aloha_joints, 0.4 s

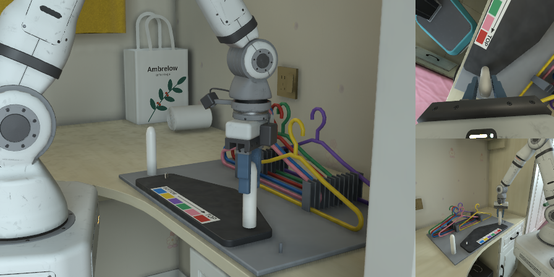R joints -15 19 128 0 33 -128, 442 103 108, -1 0 -100, 60 80 -1, 31. Torso joints 446. Base. Camera 225 -839 413, 14 96 -22, 99 -15 0
[-0.263, 0.330, 2.240, -0.001, 0.579, -2.235, 0.28, 0.446, 0.000, 0.000, 0.000]

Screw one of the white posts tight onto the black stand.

[-0.263, 0.332, 2.239, -0.001, 0.577, -2.896, 0.14, 0.446, 0.000, 0.000, 0.000]
